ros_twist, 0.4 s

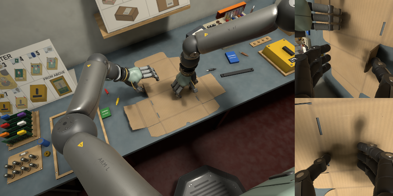R 581 -43 20, 1 1 -100, 0 100 1, 56, tips 0 -37 145, 23 35 147, 0 36 147, -23 36 146. L 658 110 99, 0 -71 -71, 0 71 -71, 85, tips 0 68 145, 23 -36 147, 0 -35 147, -23 -36 147. Base. Camera 179 243 763, 51 -11 -85, -38 -92 -11

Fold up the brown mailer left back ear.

right_twist: {linear: {x: 0.000, y: 0.000, z: 0.000}, angular: {x: 0.00, y: 0.00, z: 0.00}}
right_gripper: {position: 0.052}
right_thumb: {thumb_x: 0.000, thumb_y: 0.000, thumb_z: 0.000}
right_index: {index_x: 0.000, index_y: 0.004, index_z: 0.000}
right_middle: {middle_x: 0.000, middle_y: 0.000, middle_z: 0.000}
right_ring: {ring_x: 0.000, ring_y: 0.000, ring_z: 0.000}
left_twist: {linear: {x: 0.000, y: -0.085, z: -0.046}, angular: {x: 0.01, y: 0.00, z: 0.00}}
left_gripper: {position: 0.063}
left_thumb: {thumb_x: 0.000, thumb_y: -0.048, thumb_z: 0.000}
left_index: {index_x: 0.000, index_y: -0.008, index_z: -0.002}
left_middle: {middle_x: 0.000, middle_y: -0.006, middle_z: -0.002}
left_ring: {ring_x: 0.000, ring_y: -0.008, ring_z: -0.002}
cmd_vel: {linear: {x: 0.000, y: 0.000}, angular: {z: 0.000}}
